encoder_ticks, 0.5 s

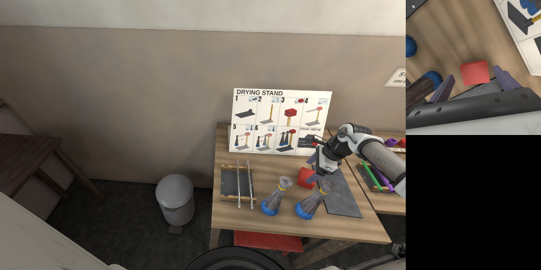R joints 59 94 -108 79 -72 71 -76, 791 -179 73, 0 17 -98, 100 2 0, 90. Torso joints 672. Base. Camera 243 34 686, 64 30 -71, 43 -90 0
2724,3123,822,2951,1230,2855,1185,90,672,0,0,2048

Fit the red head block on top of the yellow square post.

2723,3115,819,2940,1230,2850,1190,90,672,0,0,2048
